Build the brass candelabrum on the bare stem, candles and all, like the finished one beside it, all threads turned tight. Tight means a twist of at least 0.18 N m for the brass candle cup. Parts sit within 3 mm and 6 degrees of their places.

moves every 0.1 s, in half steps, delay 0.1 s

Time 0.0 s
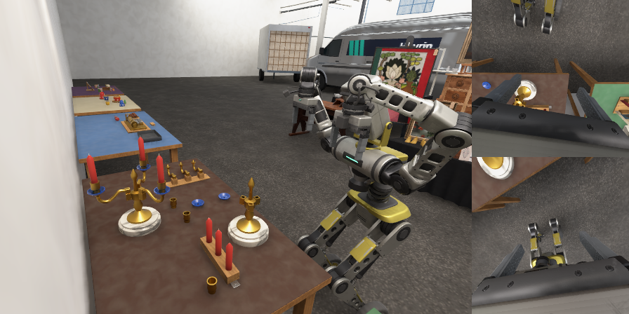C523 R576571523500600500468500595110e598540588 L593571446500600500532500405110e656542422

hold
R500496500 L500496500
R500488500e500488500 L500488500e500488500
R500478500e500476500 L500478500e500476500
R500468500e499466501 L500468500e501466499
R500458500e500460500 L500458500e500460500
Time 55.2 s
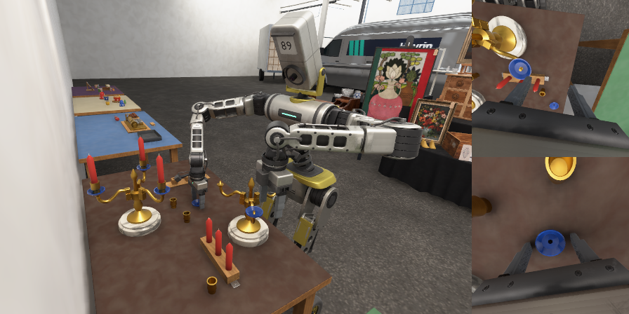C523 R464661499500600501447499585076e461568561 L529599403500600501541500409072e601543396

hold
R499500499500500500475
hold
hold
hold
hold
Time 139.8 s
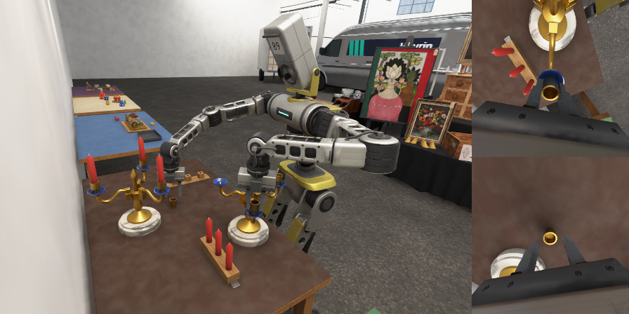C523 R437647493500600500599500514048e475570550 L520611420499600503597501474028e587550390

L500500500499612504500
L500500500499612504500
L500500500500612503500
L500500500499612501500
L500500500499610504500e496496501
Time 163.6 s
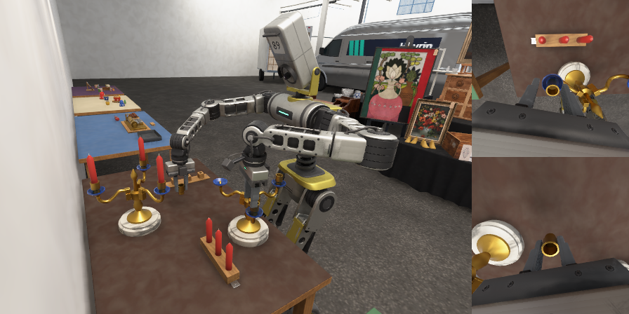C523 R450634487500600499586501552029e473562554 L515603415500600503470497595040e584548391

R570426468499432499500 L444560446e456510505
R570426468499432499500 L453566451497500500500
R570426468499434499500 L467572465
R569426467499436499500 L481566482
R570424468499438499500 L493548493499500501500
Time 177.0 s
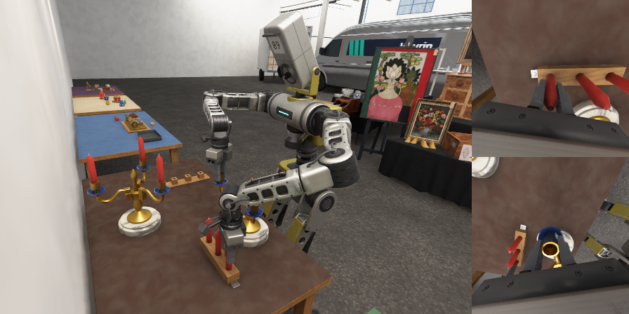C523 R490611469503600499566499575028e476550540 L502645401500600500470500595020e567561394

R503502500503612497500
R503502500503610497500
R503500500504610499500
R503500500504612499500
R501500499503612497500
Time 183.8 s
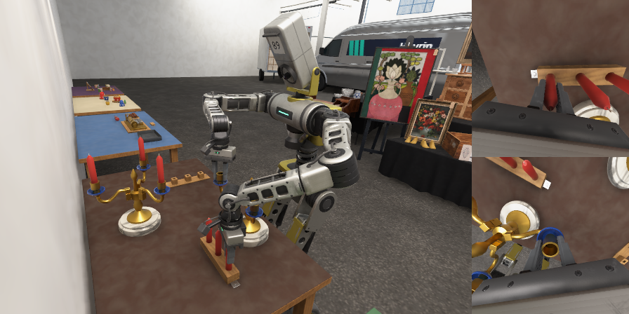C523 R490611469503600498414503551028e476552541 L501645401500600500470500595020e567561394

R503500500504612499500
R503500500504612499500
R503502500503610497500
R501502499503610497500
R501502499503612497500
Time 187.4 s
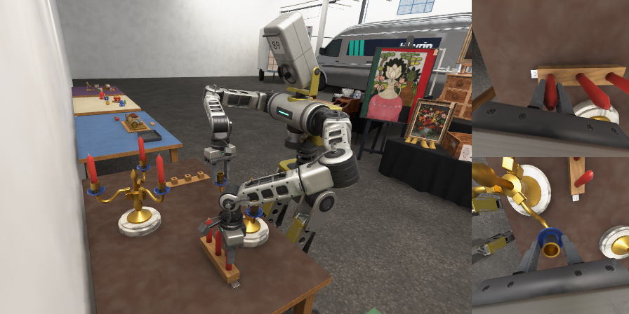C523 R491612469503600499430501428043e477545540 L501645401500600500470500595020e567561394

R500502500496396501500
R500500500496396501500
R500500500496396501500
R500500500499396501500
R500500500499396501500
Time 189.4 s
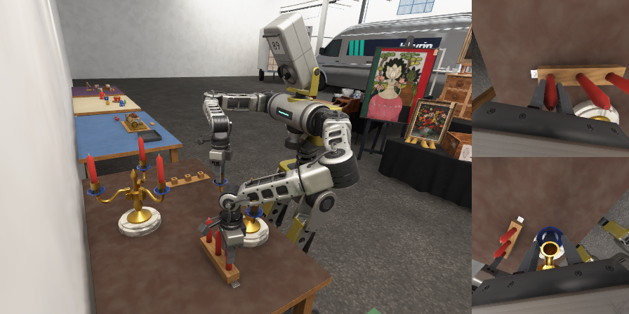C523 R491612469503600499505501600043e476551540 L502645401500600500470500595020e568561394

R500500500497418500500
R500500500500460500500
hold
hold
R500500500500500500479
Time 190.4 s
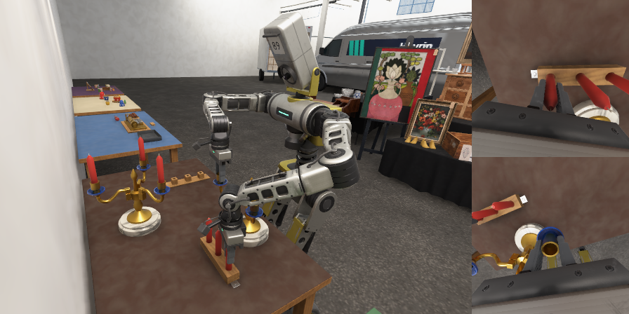C523 R490612469503600499461502592029e476552540 L501645401500600500470500595020e568561394

R501500499501596499500
R500502500501604499500
R500502500501606499500
R500500500503606500500
R500500500504606499500
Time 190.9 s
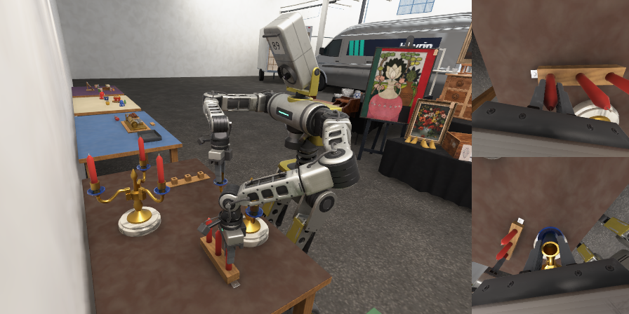C523 R491612469503600498547500588029e476551541 L501645401500600500470500595020e568561394

R500502500504606499500
R500502500503608500500
R500502500503608500500
R500502500504606499500
R500502500504606499500
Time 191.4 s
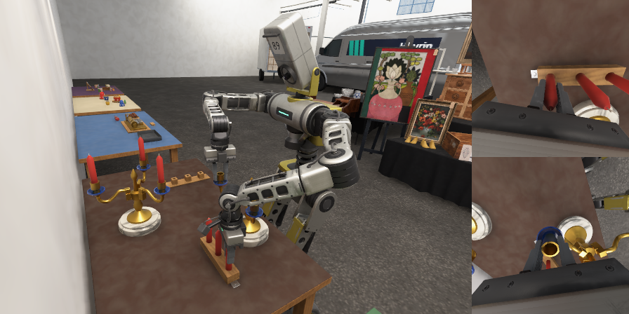C523 R490612469503600498600497509029e476550541 L501645401500600500470500595020e568561394

R500502500504606499500e501490496
R503502500504606499500
R503502500504606499500
R503502500504606499500
R503502500504606499500
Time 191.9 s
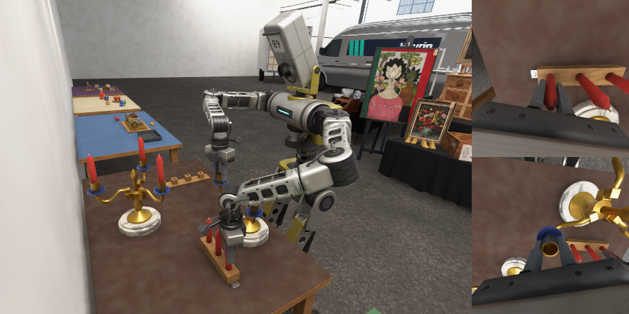C523 R490612469503600498562497422029e476548540 L501645401500600500470500595020e567561394

R501502499504608499500
R501502499503610497500
R501502499503608497500
R500502497501592499500e501490501
R499500499501562499500
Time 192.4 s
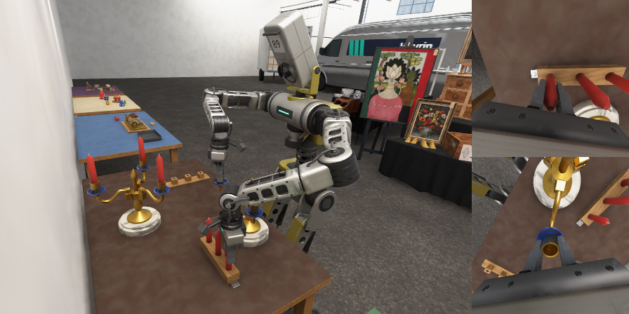C523 R491612469503600499471500404029e477546540 L502645401499600500470500595020e567561394

R499500499501536499500
R499500499500522500500
R499502499500514500500
R500502497500508500500
hold
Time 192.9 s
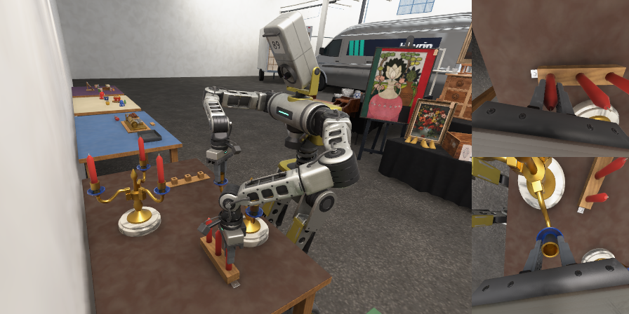C523 R491612469503600499449501414029e477546540 L502645401500600500470500595020e567561394

hold
R500500497500524500500
R500500497500544500500
R499502499500544500500
R499500499499534499500
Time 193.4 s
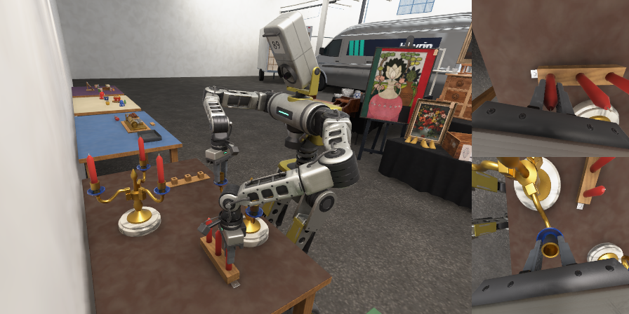C523 R491612469503600499433501426029e477545540 L502645401500600500470500595020e567561394

R500500500500524500500
R500500500500518500500
hold
hold
R500500500500500500515
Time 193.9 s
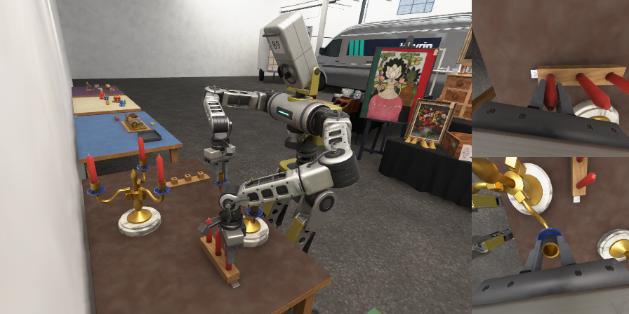C523 R491612469503600498422501438028e477545540 L501645401500600500470500595020e567561394

hold
hold
hold
R500498500 L500496500
R500482500 L500480500
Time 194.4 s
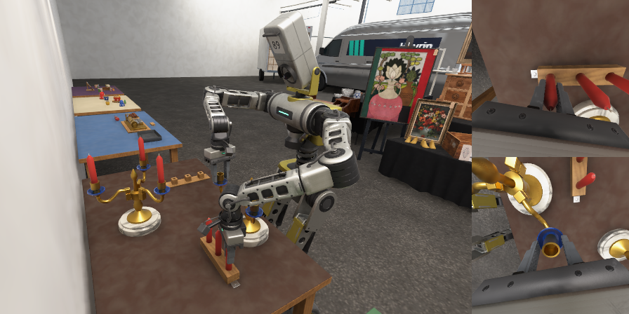C523 R491612469503600498422501438043e477545540 L502645401500600500470500595020e568561394

R497462503 L500458500
R490444510 L501440501
R482434519500500500497 L500426506
R461436537 L497412517
R446444556501500501500 L495404531
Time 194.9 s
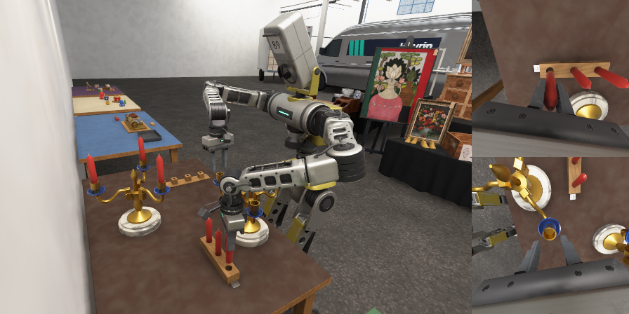C523 R486597473503600498422501438040e476538546 L501628403499600500470500595020e571555393

R434456567 L491406552e492460503
R432464570 L488414569499500499500e476460507
R429466570 L485426581e466464512
R430466572501500501500 L484436588500500497500
R432466570 L484440591
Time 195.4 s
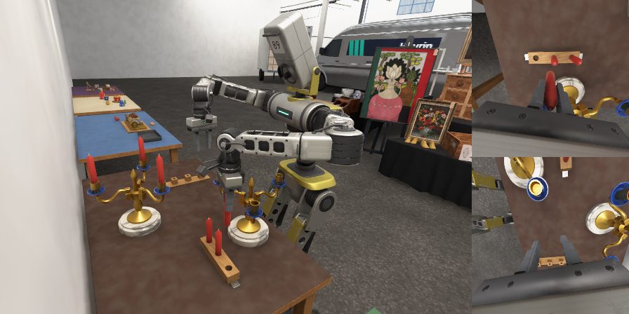C523 R468587492502600499422501438040e474534565 L498606421500600499470501595020e565546395

R432466570 L484442594
R432468570501500501500 L483442595
R430466569 L483442595
R429466570 L484442594499500499500e441462540
R432466570501500501500 L484444594e440460547
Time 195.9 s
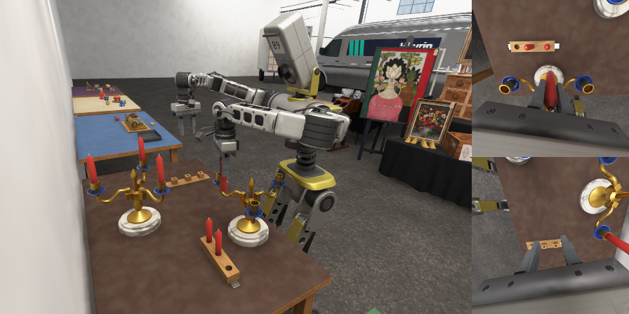C523 R449577511501600499422501438040e475533578 L494590447501600498470502595020e550537403

R436470566 L483450595e441466552
R443472559 L484462591e447472552
R457480544 L487488571e458484543
R472486529 L491516550e469502529
R486494511 L495532526e482512513
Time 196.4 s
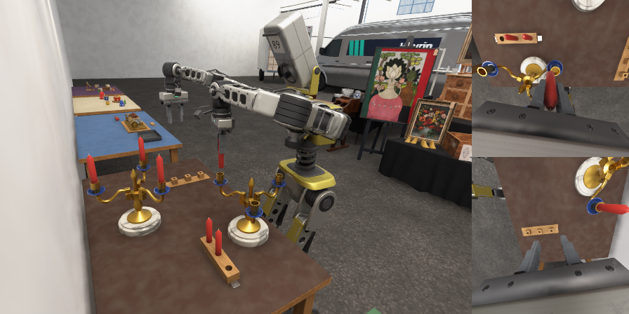C523 R437571525501600500422501438040e476532583 L491582467501600498470503595020e539531414

L497534509e492514503
L499522501
L500510500
hold
hold
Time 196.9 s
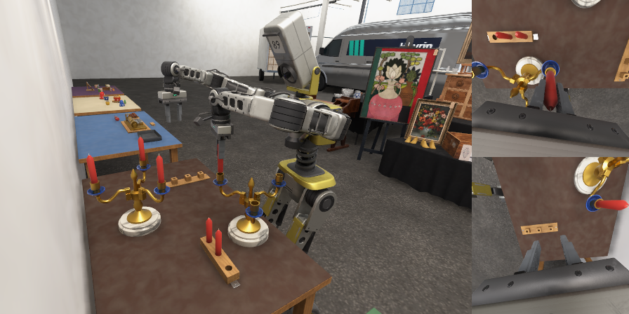C523 R436571526501600500422501438040e476532583 L490588469501600498470502595020e536534415

hold
L500502500
L499506499
L497508500
L497510500
L500510500
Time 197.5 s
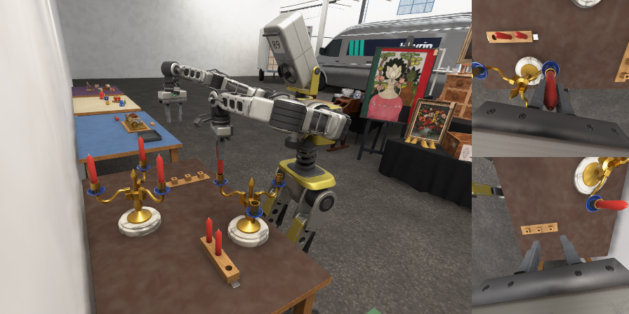C523 R436571526501600500422501438040e476532583 L490590469501600498470502595020e536535415

L500510500
L500510500
L501510499
L501510499
L501510499
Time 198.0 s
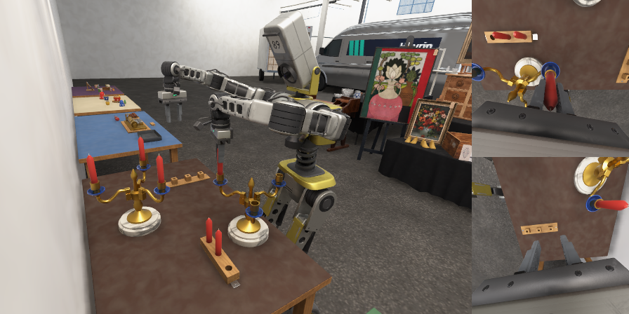C523 R436571526501600500422501438040e476532583 L490593469501600498470502595020e536536415

L501510499
L501510499
L501512499
L500512500
L500508500
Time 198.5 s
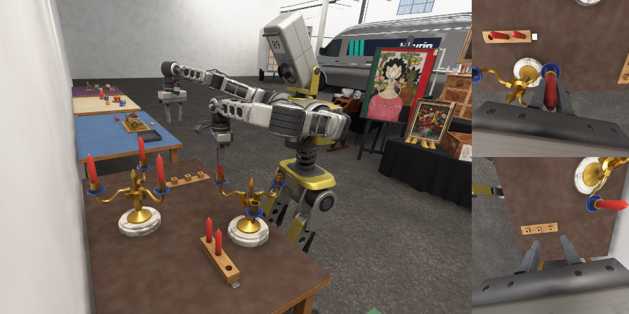C523 R436571526501600500422501438040e476532583 L490596469501600498470502595020e536538415

L500504500
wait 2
L503502500501500499518
hold
L500502500
hold
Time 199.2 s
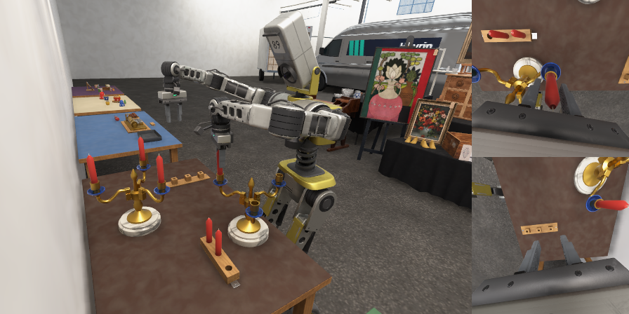C523 R436571526501600500422501438040e476532583 L490596469502600499470502595038e536538414

L500492500
L500476500
L499456501
L499438501e503466508
L496434499e504462510
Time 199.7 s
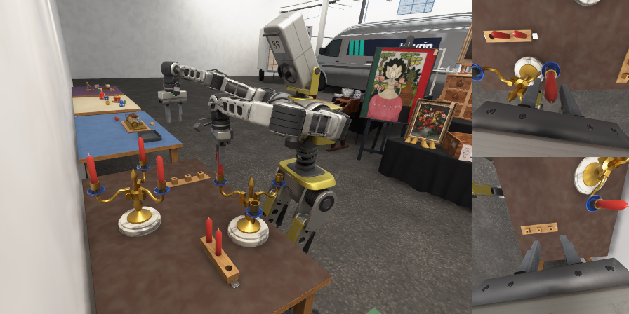C523 R436571526501600500422501438040e476532583 L490590469502600499470501595038e536534415

L484452490
L470480479500500500503
L452510467
L439536457
L436552448
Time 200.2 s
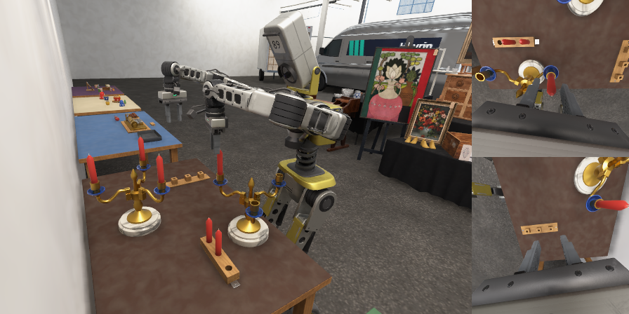C523 R436571526501600500422501438040e476532583 L482583464502600499470502595041e535534417

L447562443
L468570435e505530486
L492570428500500503500
L517566425
L536566429501500501500
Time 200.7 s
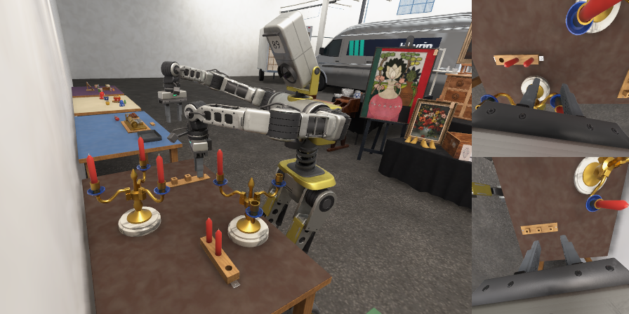C523 R436571526501600500422501438040e476532583 L473601447501600499470501595041e537543412

L543568436
L540572444501500501500
L531576460
L518572476e517524488
L508554489e503514497
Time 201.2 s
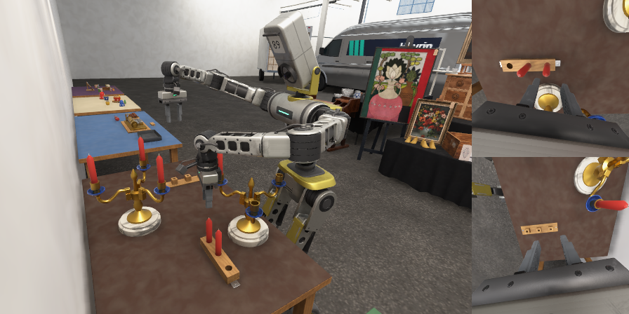C523 R436571526501600500422501438040e476532583 L483620432500600500470500595041e547552403

L503532497e499516501
L500514500e500508500
hold
hold
hold
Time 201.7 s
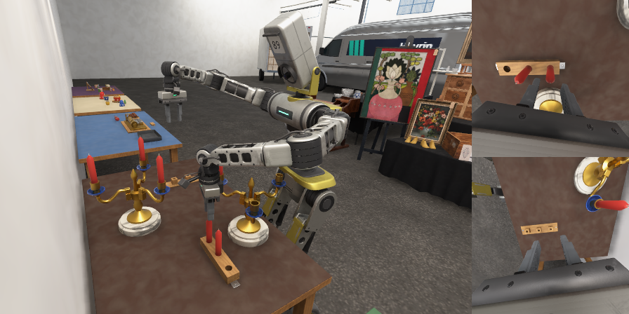C523 R436571526501600500422501438040e476532583 L483626431500600500470500595041e547554403

L500516500
L500532500
L500546500
L500552500
L500554500
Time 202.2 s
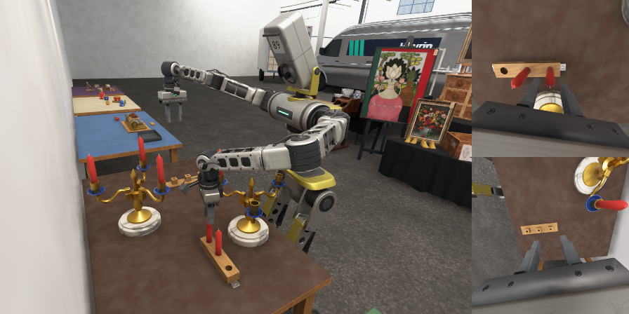C523 R436571526501600500422501438040e476532583 L483634431500600500470500595041e546559404

L500552500
L499542501
L500528500
L500514500
hold
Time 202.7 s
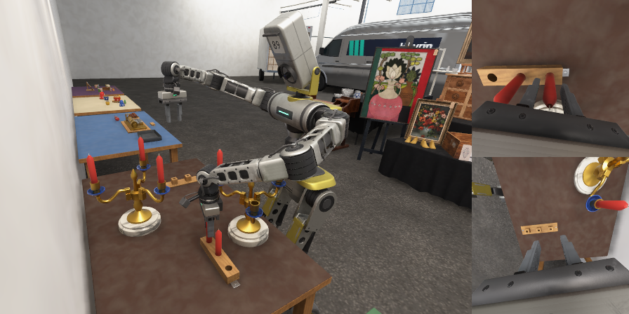C523 R436571526501600500422501438040e476532583 L483645431500600500470500595041e545564405

hold
L500500500500500500476
hold
hold
hold
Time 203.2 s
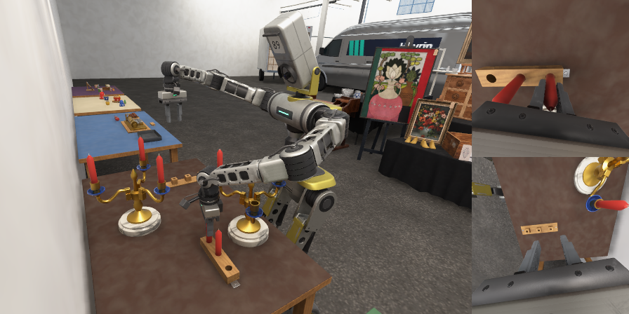C523 R436571526501600500422501438040e476532583 L483645431500600500470500595020e545564405

hold
L500500500500500500496
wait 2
L500482500
L500462500
L500442500e506466491
L501432501e504462493
L503418503e508460491
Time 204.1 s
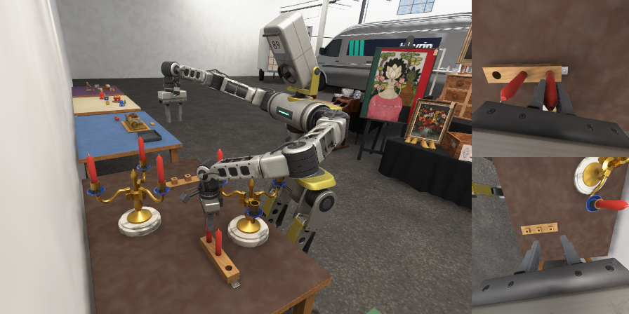C523 R436571526501600500422501438040e476532583 L483636431500600500470500595020e546558404

Re500500500 L509408508e513456490
L519404515e520452488
L530404524
L544416535
L556430546
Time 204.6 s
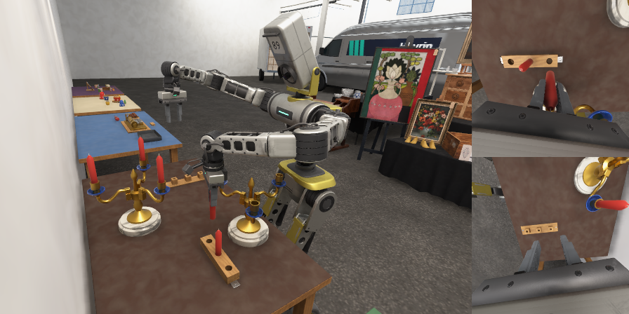C523 R436571526501600500422501438040e476532583 L488611435500600500470500595020e552546401

L563446556
L564458569
L553464580e492474509
L536466589e469468523
L510466593
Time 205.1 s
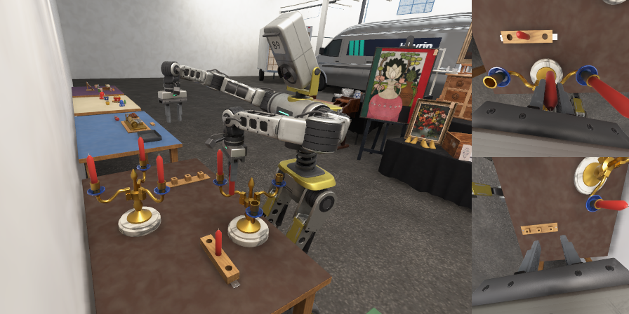C523 R436571526501600500422501438040e476532583 L504598453500600500470500595020e552539402

L490466596
L479466596
L476466596
L481466596e441470571
L490466596e449466576
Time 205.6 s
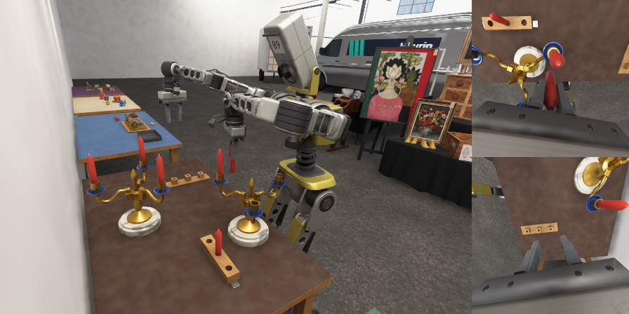C523 R436571526501600500422501438040e476532583 L501588479501600500470500595020e535532418

L501466591
L508468581
R500500500 L509476559
L508486538
L504492518
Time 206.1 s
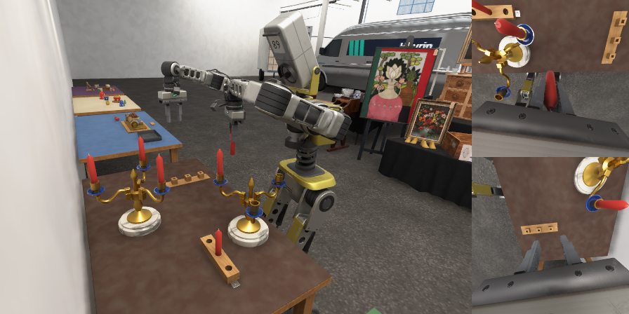C523 R436571526501600500422501438040e476532583 L502581500500600500470500595020e527526433

hold
hold
hold
B499500503
B497500514
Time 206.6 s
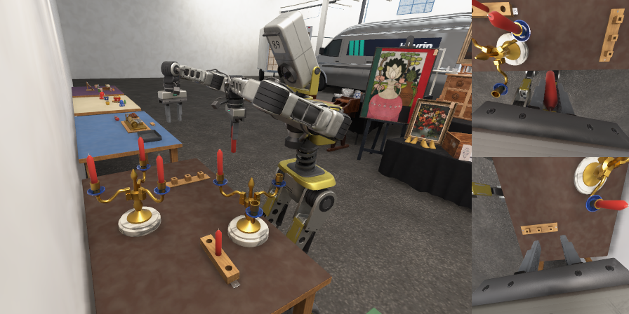C523 R436571525501600500422501438040e476532583 L502580501500600500470500595020e527526433

B494500528
R501500496 B490500543
L500500497 B487499555
L501500499 B486499564
B485499570
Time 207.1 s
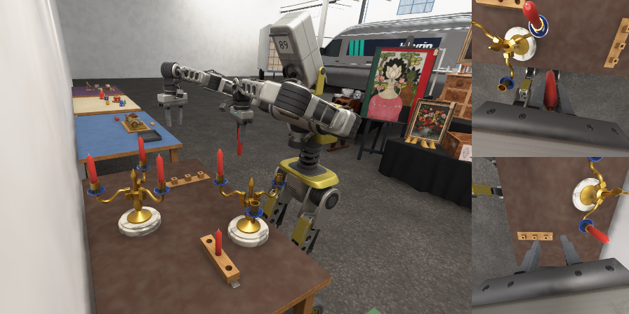C523 R442571503501600500433501425040e472532567 L512580491500600500454500589020e548526428

B484499573
R501500499 B483499572
B484499568
B486499561
B489499551
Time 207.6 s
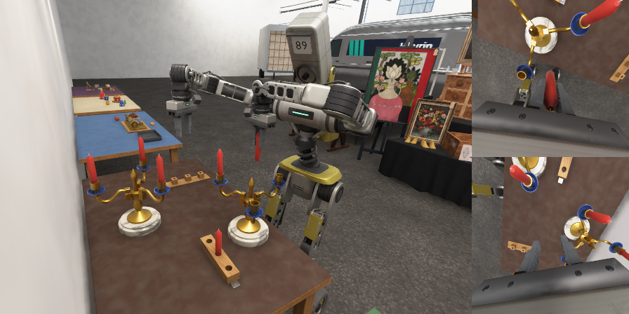C523 R459571473501600500455501411040e471532542 L529580479500600500433500574020e580526427

R499500501 B492500539
B495500525
R497500503 B498500511
B500500509
B501500519
